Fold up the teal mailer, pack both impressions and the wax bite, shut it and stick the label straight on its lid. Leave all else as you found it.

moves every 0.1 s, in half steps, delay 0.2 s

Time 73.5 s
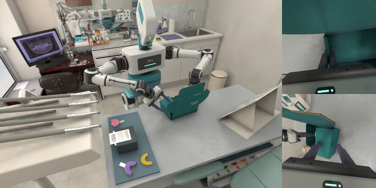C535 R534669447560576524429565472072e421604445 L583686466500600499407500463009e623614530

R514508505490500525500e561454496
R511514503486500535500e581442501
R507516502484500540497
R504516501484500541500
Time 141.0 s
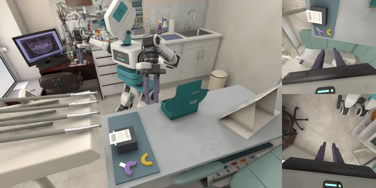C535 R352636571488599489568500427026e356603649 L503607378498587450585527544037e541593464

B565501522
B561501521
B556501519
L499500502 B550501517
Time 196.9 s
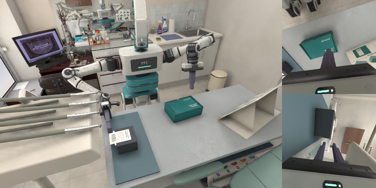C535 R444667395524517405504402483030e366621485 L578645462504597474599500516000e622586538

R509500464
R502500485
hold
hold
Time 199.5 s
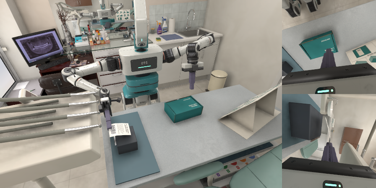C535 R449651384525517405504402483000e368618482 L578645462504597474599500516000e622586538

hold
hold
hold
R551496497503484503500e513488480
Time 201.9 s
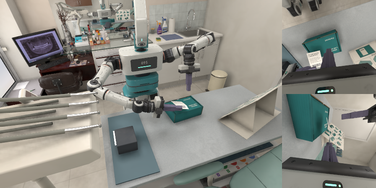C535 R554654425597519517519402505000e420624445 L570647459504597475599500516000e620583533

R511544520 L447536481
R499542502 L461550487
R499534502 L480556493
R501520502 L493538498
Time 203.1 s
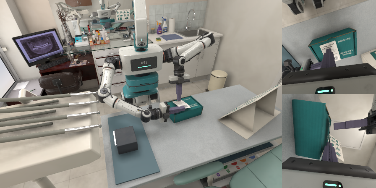C535 R561664435594510532510401503000e433639446 L557664454504597474599500516000e612580516

L498516501
R501498498500500500513
R501494498
R501490498
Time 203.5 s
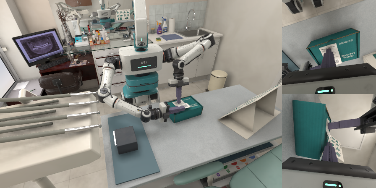C535 R561664435594510533510401503000e433639446 L557668454504596474599500516000e612582514

R501490498
hold
hold
hold
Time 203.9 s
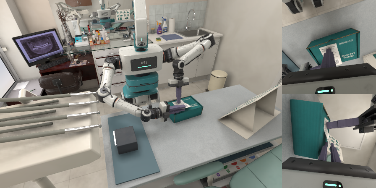C535 R561662435594510533510401503013e433638446 L556668454504596474599500516000e612582514

hold
R501500498
R500500485
R498498469
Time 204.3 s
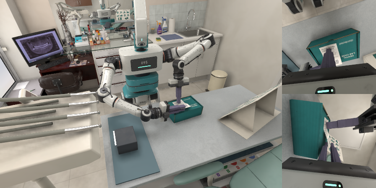C535 R561662435594510533510401503013e432638446 L556668454504596474599500516000e612582514

R489498451
R478496440
R453484440
R435468449 L500506500
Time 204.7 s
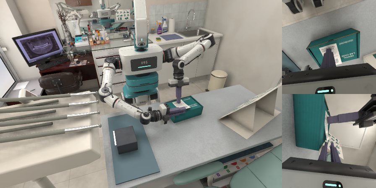C535 R560662429594510533510401503013e435638446 L556668454504596474599500516000e612582514

R438462463 L501496498
R455460479 L504484491e495490503
R464462489 L510484475
R464464489 L513494461
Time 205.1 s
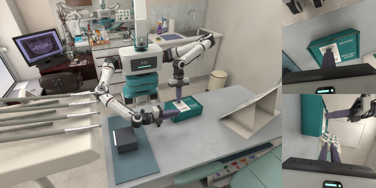C535 R547656417594510532510401503013e430634445 L557668454504597475599500516000e612582514

R477480492 L511512472
L504522491
L500516500
L500506500
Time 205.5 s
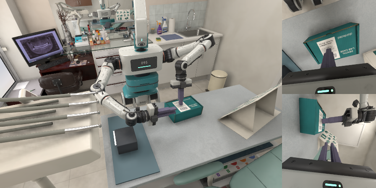C535 R541649415594510532510401503013e424630445 L559668448504597475599500516000e611582513

L501494496
L503484489
L509484473
L514494461
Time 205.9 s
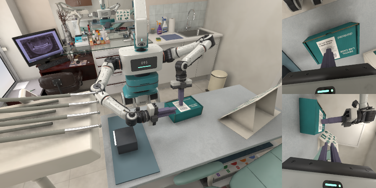C535 R541650415594510533510401503013e425630445 L559667447504597475599500516000e611582512

R500500500 L511512470
L503522489
L500516500
L500506500
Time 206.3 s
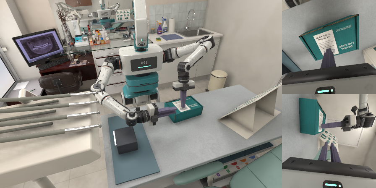C535 R541650415594510533510401503013e425630445 L561668441504597475599500516000e610583510

L501496498
L503484489
L509482473e490492492
L513494461
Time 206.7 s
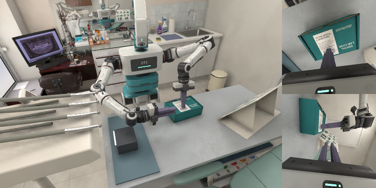C535 R541650415594510533510401503013e424630445 L561667440504597475599500516000e610584510

L509512471
L504522491
L500516500
R500500500500500500540 L501502504500500500540
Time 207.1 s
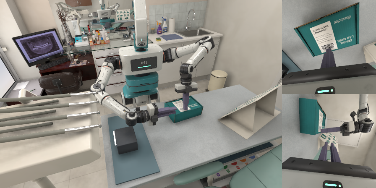C535 R541650415594510533510401503013e424630445 L563667434504597475599500516000e608584507

R500500500500500500540 L508468508502500499540
R500500500500500500540 L517428516500500500540
R500498500500500500540 L531414531498500501540
R500500500500500500522 L547424543500500500540
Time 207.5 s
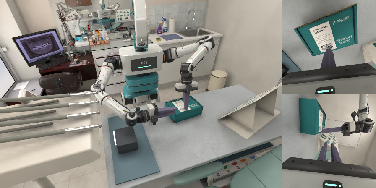C535 R541650415594510533510401503027e424630445 L565663435504597475599500516000e609584508

L555434550502500499540e529492569
Re501492498 L554442548502500499521
L533464531
L511488511
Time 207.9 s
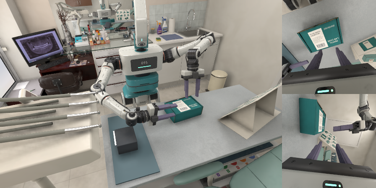C535 R541650415594510533510401503060e425630445 L573648443504597474599500516059e615581521

hold
L499500498
hold
hold
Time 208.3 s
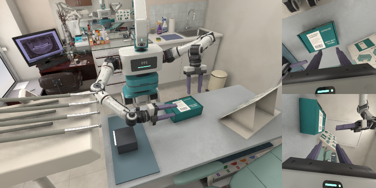C535 R541650415594510533510401503060e425629445 L577644447504597475599500516061e617581527

hold
hold
hold
hold
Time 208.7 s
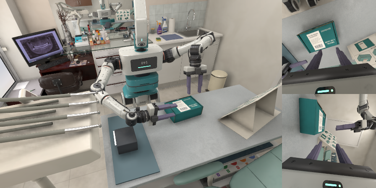C535 R541650415594510533510401503060e425629445 L577644447504597475599500516061e617581527

hold
hold
hold
hold
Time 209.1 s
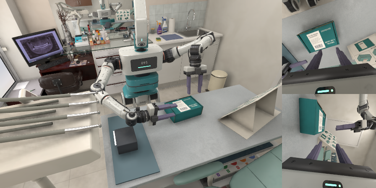C535 R541650415594510533510401503060e425629445 L577644447504597475599500516061e617581526

done
